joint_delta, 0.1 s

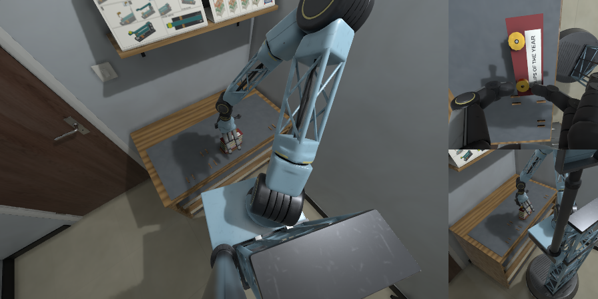R joints 35 40 44 131 -58 32 -135, 535 20 948, 0 0 -100, -98 -17 0, 30, tips 0 -28 158, 30 125 157, 0 25 160, -30 125 157. Torso joints 601. Base. Camera 4 185 1736, 48 -14 -86, -28 -96 0

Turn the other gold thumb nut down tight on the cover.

R533521539500465525330494t500504500i500499500m500497500r500500501 B500500500
